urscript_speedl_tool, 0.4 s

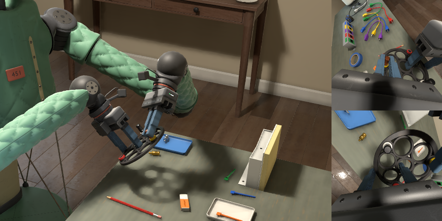R -67 807 1291, 63 76 -13, 59 -58 -56, 65. L -14 724 1232, -29 66 -70, -49 53 70, 12. Camera 902, 2 47 88, 100 -4 0

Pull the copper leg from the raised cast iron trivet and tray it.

speedl(in_tool([0.000, 0.000, 0.000, 0.00, 0.00, 0.00]), a=5) # right
rq_move(127) # right
speedl(in_tool([0.034, 0.001, -0.046, 0.03, -0.01, 0.08]), a=5) # left
rq_move(255) # left
